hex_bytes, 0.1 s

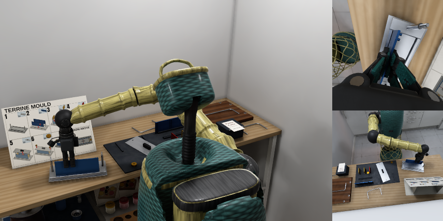R -436 992 1503, -1 100 1, -21 -1 98, 4. Base. Camera 1073, 1 43 90, 100 -1 0

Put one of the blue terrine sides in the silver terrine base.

800800800800800800FF4800800800
